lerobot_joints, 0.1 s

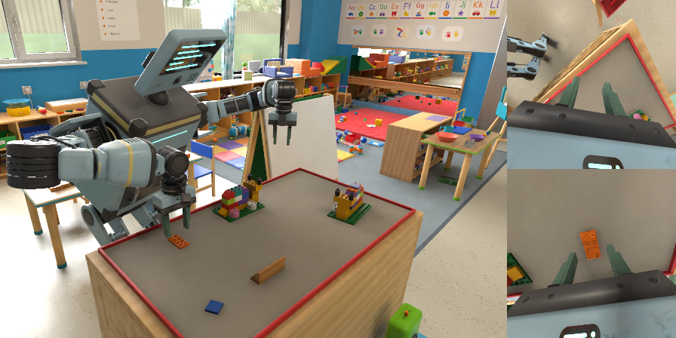R joints 143 53 -113 131 -83 78 88, 389 -221 56, 0 0 -100, -23 -97 0, 54. L joints 130 73 -79 116 102 -107 -22, 421 372 165, 0 0 -100, 93 38 0, 42. Torso joints 367. Base. Camera 1005 -842 598, -47 80 -38, 86 51 2
{"right_j1.pos": 143.4, "right_j2.pos": 53.4, "right_j3.pos": -113.5, "right_j4.pos": 131.5, "right_j5.pos": -82.6, "right_j6.pos": 77.7, "right_j7.pos": 87.8, "right_grip.pos": 49, "left_j1.pos": 129.8, "left_j2.pos": 72.6, "left_j3.pos": -78.5, "left_j4.pos": 116.2, "left_j5.pos": 102.4, "left_j6.pos": -107.0, "left_j7.pos": -22.0, "left_grip.pos": 39, "t1.pos": 367.2, "forward.pos": 0.0, "left.pos": 0.0, "turn_left.pos": 0.0}

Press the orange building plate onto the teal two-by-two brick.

{"right_j1.pos": 142.3, "right_j2.pos": 52.7, "right_j3.pos": -116.3, "right_j4.pos": 131.8, "right_j5.pos": -85.4, "right_j6.pos": 75.0, "right_j7.pos": 89.1, "right_grip.pos": 49, "left_j1.pos": 129.8, "left_j2.pos": 72.7, "left_j3.pos": -78.6, "left_j4.pos": 116.2, "left_j5.pos": 102.3, "left_j6.pos": -106.9, "left_j7.pos": -22.1, "left_grip.pos": 39, "t1.pos": 367.7, "forward.pos": 0.0, "left.pos": 0.0, "turn_left.pos": 0.0}
